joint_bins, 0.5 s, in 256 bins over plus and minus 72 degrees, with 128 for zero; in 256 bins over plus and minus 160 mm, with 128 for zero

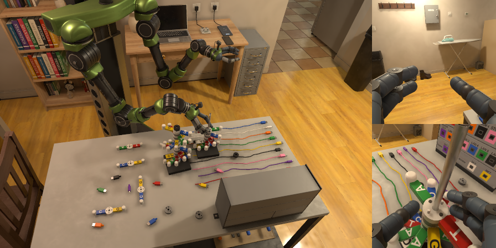R joints -17 21 109 30 -79 74, 694 -2 928, 86 8 -50, 21 -95 22, 38, tips 0 -28 146, 12 26 146, -12 28 147. L joints 28 9 141 34 -71 68, 571 437 1099, 81 58 -2, 57 -81 -14, 43, tips 0 31 145, 12 -30 146, -12 -30 146. Torso joints 460. Base. Camera 1125 -757 1837, -42 56 -72, 78 62 2

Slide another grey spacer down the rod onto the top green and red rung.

128 129 135 127 121 133 89 128 126 128 128 130 128 128 129 127 128 128 128 128 128 128 88 128 128 128 128 128 128 128 128 128 128 128 128 128
